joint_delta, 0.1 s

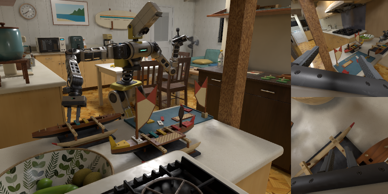R joints 94 120 -113 88 70 -39 -148, 209 -741 865, 35 -45 -82, -79 -61 0, 30. L joints 19 38 46 138 -68 85 -27, 311 239 1211, 57 -82 -7, -77 -50 -38, 110. Torso joints 399. Base. Camera 1042 -1322 1276, -54 79 -29, 82 57 0

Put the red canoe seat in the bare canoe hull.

R500485518539455469567500 L500500499500500500499500 B500500500
